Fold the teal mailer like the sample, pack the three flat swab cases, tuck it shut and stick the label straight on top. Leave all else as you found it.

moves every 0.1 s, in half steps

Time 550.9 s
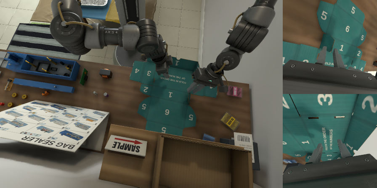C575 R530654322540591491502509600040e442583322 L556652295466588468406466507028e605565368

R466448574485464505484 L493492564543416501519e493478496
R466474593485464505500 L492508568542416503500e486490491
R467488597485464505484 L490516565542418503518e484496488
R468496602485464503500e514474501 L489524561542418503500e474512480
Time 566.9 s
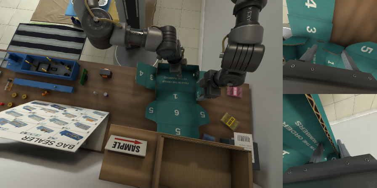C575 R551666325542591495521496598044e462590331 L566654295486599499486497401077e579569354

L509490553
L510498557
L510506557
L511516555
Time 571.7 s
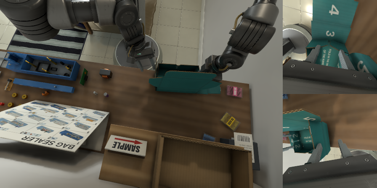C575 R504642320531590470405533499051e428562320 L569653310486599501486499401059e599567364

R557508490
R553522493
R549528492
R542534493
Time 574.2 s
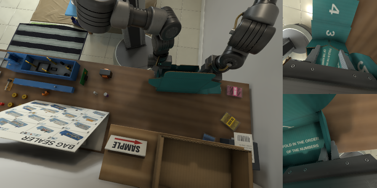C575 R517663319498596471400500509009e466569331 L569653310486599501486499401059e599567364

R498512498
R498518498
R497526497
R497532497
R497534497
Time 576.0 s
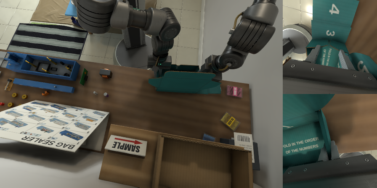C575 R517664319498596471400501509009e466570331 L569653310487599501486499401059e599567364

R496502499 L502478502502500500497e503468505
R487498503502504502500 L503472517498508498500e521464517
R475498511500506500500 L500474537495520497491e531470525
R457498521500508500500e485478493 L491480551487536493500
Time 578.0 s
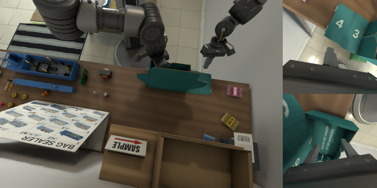C575 R521651321526597495477511597070e445567322 L584667331492589455401489496000e631574399

R524576493524582462500 L497556485478542489500e506546520
R521564496516556475500 L496554481483532492500
R517550497507524487500 L495548476491520496500
R509540498 L495532474
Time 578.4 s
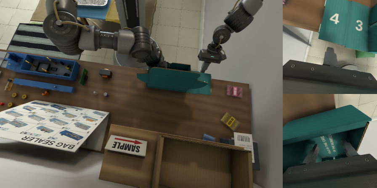C575 R526663320540591493518500598070e439584322 L584678328486584448402495519000e631582400

R502536500 L496518479498502500500
R500520500 L495504485
hold
hold
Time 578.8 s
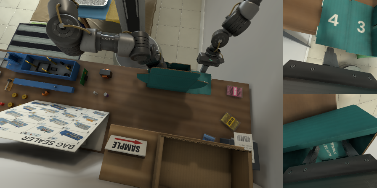C575 R526666319541591493518500598070e438587322 L583680325486584447402496520000e630584398

hold
hold
L499496484
L500490471500498500500
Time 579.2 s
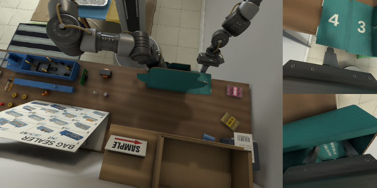C575 R526666319541591493518500598070e438587322 L583680324486584447402496520000e629584397

L507476469
L512464480
L517446489
R500516502 L512434492502500500517
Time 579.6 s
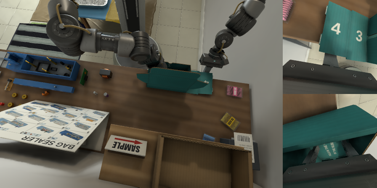C575 R526666319541591493518500598070e438587322 L585673320486584447402496519000e629580397

L504424491503504505500e509446508
Re506500501 L494418489506506509532
L481412486514508513500
L465408480521510515529
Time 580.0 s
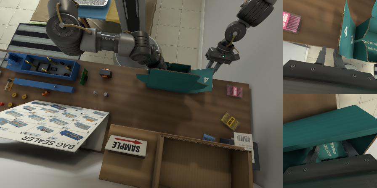C575 R526666319541591492519500598070e439586322 L584658319480585451403490522030e631570398

L448416475525510516500
L434428474525510516500
L427450476523508515500
L429466479519508514505
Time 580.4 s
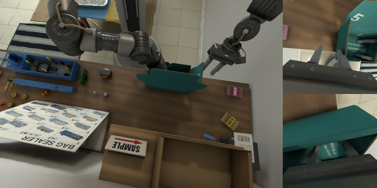C575 R526666319541591492519500598070e439586322 L575645315470589464406479525045e624561389

L433486486516506514500
L440502493510504512500
L448518503
L454528506
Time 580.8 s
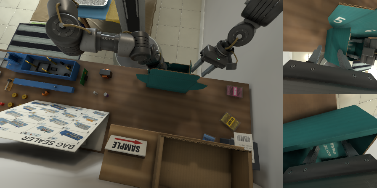C575 R526666319541591492519500598070e439586322 L562643313462589474409469526050e619562382

L460534506
L464536505500502500511e485516483
L469542502e487516483
L473546502500500500507
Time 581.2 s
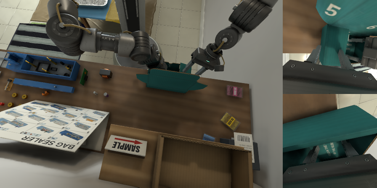C575 R526666319541591492518500598070e439586322 L555649315461588474409468527055e616565379

L481546502500496492500
L495542503498494481487
L504536501496490472500
L503538503496490471486
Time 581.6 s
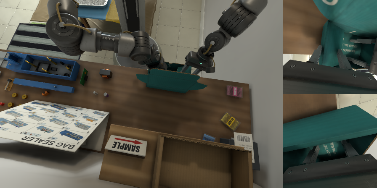C575 R526666319541591492518500598070e439586322 L553656315472591471405478524048e612567375

L508534500496488471500
L505534503498490473496
L506536501498492479500
L504534501499496487493
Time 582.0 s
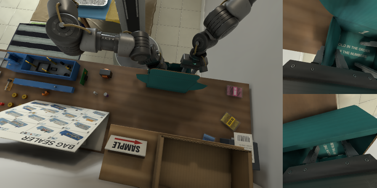C575 R526666319541591492518500598070e439586322 L554661315491594466402497517034e605567369

L506526499501498494500
L504516501502500498490
L509510498502500500490
L511508498500500498490
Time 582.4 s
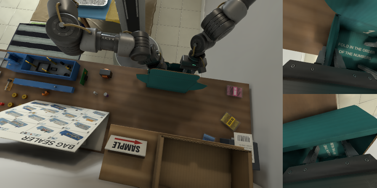C575 R526666319541591492518500598070e438586322 L555663315493594466401499517024e605568368

L513506499500500498490
L513504499501500496490
L511504498501498496490
L506506499501498496491
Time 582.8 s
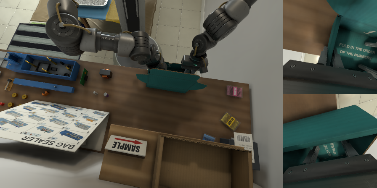C575 R526666319541591492518500598070e438586322 L556663315493594466401498517015e606568369

L504506499501500496492
L502506500501500496494
L500506500500500498495
L500506500502498498495
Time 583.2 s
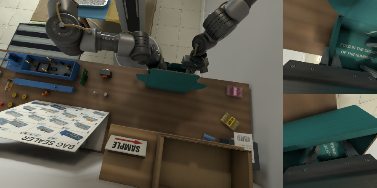C575 R526666319541591493518500598070e439586322 L557663315494594466401500517009e606567369

hold
L500506500502498500500
L500508500
L500514500
L500522500
L500528500
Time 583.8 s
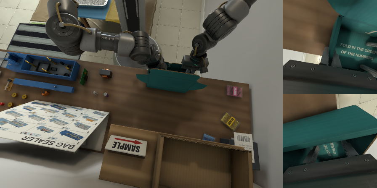C575 R526666319541591492518500598070e439586322 L557663315494594466401500517009e606567369

L500532500
hold
hold
hold
L500536500
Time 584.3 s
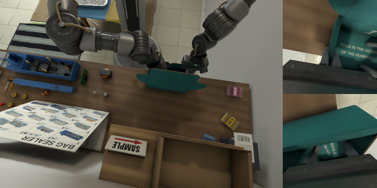C575 R526666319541591492518500598070e439586322 L557663315494594466401500517009e606568369

L500542500
L500544500
L500546500
hold
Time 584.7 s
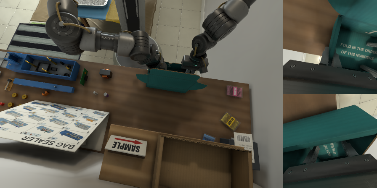C575 R526666319542591492518500598069e439586322 L557663315494594465401500517009e605568369

hold
hold
hold
hold
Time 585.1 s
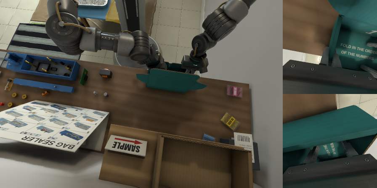C575 R526666319542591492518500598069e439586322 L557663315494594465401500517009e606568369

hold
hold
R504498501 L501524496502500500500
R506476499 L500510492502502500500
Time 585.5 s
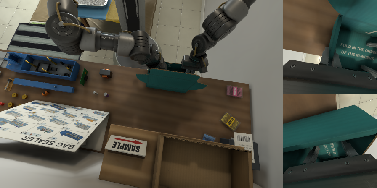C575 R526666319541591493518500598070e439586322 L557663315494594465402500517009e606568369

R507446495 L500506492
R498420498495496503500 L500506492502502500500
R467412509476484507500
R436414521457468511490e473408490 L500504500
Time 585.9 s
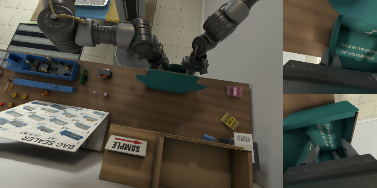C575 R525653320539591490514505599070e438576321 L557663314493594465402500518009e605568369

R405428525450452516500 L498502500502496500500
R387444521455442519481 L495500497502492500500
R376460514462436523500 L487500493502486498500e475494482
R372470505470432524488 L480500488500480498500e466494476
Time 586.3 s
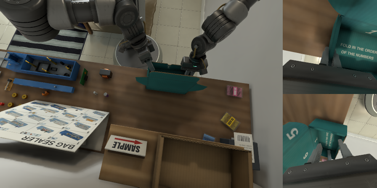C575 R505641324536590475478535591051e426561320 L556663313495594466401499514009e604568367

R371478493476430526500 L472502486500472500500
R369482482482430527494 L467502483500468500500
R369490470485432530500 L463502484500466500500
R375494461487438530500 L463500484500468500500
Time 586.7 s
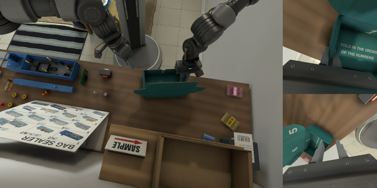C575 R480637321532592478434538565037e402556322 L550663310502594465400500494009e595568361

R400500462490452527500e424484523 L466502485502472500500
R428502472496468520500 L470502485500474500500
R463500484497484512500 L477502491500480500500
L485502495500488500500
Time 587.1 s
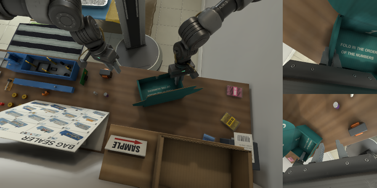C575 R465636315524595480416531545037e390554326 L544663308508594466403500476009e586569357

L493504496
L498506500502498500511
L500506500
L500506500502500500500
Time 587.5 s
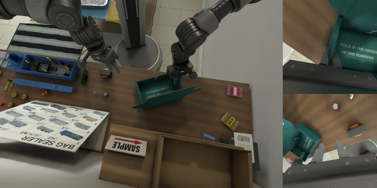C575 R465636315524595480416530545037e390554326 L543663307509594466404500474011e584570356

hold
L500496502
L499462506501502504500
L503424507502500509500
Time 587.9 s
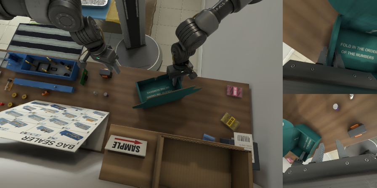C575 R465637315524595480416530545037e390554326 L543664307509594467403500474020e585569356

L525394499506488511500
L551388492510474512500e535424526
L586408488514460511500
L615438488515450507516
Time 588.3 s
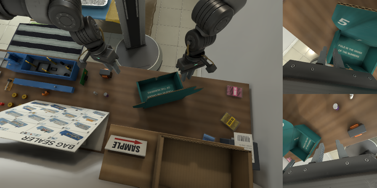C575 R465636315524595480416530545037e390554326 L551642306505596473408494461020e592556361

L635474488513442505500e532474523
L637498488510440500532e523484517
L635516488509438496500e511502506
L634526488508436493529e504520499
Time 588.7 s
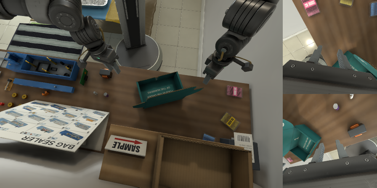C575 R465636315524595480416530545037e390554326 L577640304512598484431497428052e597553365

L632536485506436493500
L634544484502440490524
L633552479500446490500
L624554475498456491500
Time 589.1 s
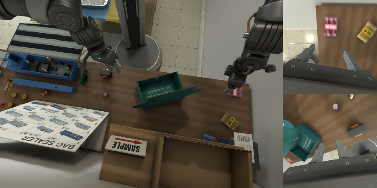C575 R465636315524595480416530545037e390554326 L603648301522597493465501406090e596561363

L600548474497470493500
L570536478495486495500
L536520485
hold
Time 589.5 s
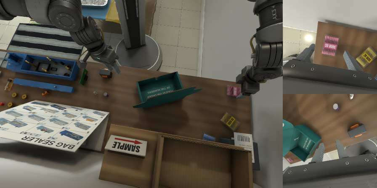C575 R465637315524595480416530545037e390554326 L618655297525597495478500402090e590571359

R500500502
hold
hold
hold
